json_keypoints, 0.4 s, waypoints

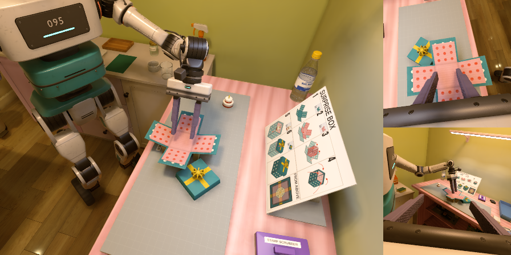R 281 -252 278, 49 84 -22, 87 -49 8, 128. L 606 120 91, 21 -39 -90, -87 -49 1, 51. Base. Camera 968 -212 637, -48 49 -73, 70 71 2
{"right": {"points": [221.9, -353.3, 303.8, 216.8, -216.1, 271.8, 345.4, -288.4, 283.8]}, "left": {"points": [580.7, 166.6, 199.1, 575.5, 102.7, 91.7, 637.0, 137.8, 91.2]}, "base": [0.0, 0.0, 0.000]}

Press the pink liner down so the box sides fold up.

{"right": {"points": [221.6, -353.0, 303.9, 216.4, -215.8, 271.9, 345.1, -287.9, 283.8]}, "left": {"points": [587.2, 155.1, 179.6, 595.8, 103.7, 70.0, 627.2, 121.7, 70.0]}}
